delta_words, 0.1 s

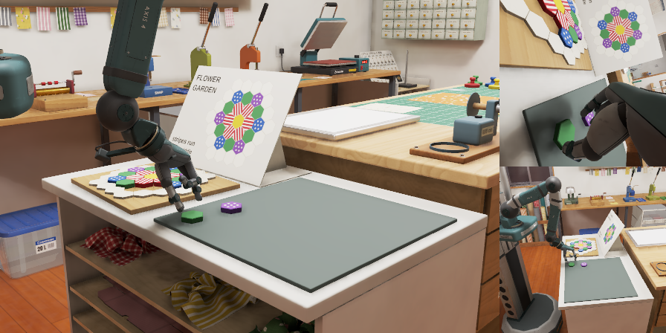R -128 351 1075, 36 92 -17, 45 -1 89, 33, tips 16 14 124, 15 80 125, 7 43 74. Base. Camera 399, 0 25 97, 100 1 0

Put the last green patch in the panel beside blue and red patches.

R right 5 down 17 near 7 tipnear 1 tipright 1 close 1t500500500i500500500m500500500 B500500500
